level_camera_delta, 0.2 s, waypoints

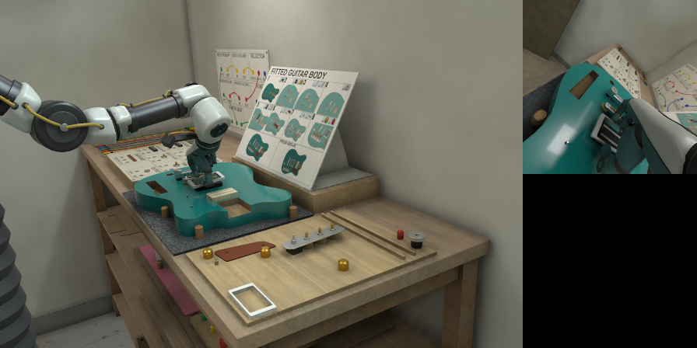R -177 371 1143, 6 99 14, -48 -10 87, 26, tips 17 19 107, 17 76 107, 6 45 63, -10 43 56, -22 42 51. Base. Camera 1272, -2 30 95, 100 7 0

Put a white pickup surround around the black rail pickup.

R501504501500500500485t500505499i501496499m500500500r500500500l501499501
